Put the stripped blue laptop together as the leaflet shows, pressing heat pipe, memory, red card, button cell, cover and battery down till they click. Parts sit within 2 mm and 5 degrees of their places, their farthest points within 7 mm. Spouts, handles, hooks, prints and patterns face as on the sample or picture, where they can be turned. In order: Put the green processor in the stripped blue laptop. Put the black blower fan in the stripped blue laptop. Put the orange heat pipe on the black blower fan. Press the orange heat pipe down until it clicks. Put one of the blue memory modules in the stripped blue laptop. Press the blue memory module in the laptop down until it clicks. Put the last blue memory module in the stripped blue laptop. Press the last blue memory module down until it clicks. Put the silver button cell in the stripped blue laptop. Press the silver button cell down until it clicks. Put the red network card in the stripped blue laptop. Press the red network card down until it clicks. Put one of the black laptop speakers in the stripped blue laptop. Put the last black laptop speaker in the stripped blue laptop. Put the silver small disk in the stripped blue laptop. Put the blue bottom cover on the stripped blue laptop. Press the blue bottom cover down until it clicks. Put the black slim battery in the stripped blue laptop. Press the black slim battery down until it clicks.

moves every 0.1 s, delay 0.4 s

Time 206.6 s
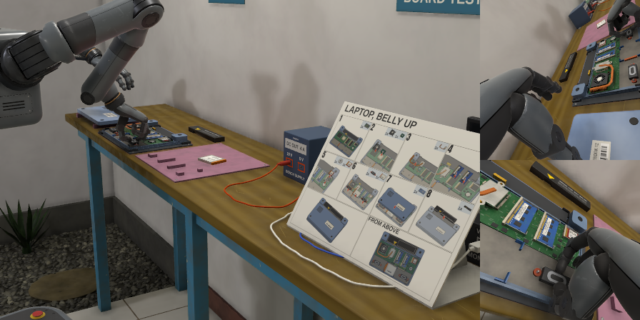C517 R417621721497600500595503531006t517530607i525559609m506545563r486543556e437515656 L385595812524596488413526543096t517513622i529394623m506393625r482393621e283565780

Rt499497500i500502500
Ri500503500
R500499500t500500501m500500501r500499501
R500495500i500503499m500499505r500499505
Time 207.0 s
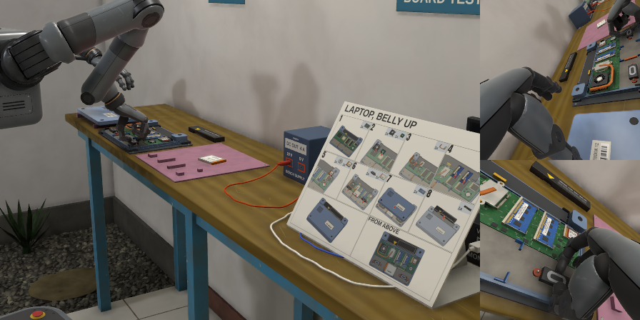C517 R417621721497600500595503531006t517530607i525560609m506545563r486543556e437515656 L385595812524596488413526543096t517513622i529394623m506393625r482393621e283565780

R500490500t501502500m500500506r500497506
R500488500i500501500m500500506r500498507
R500489500m500500506r500499505
Rm500500505r500500504
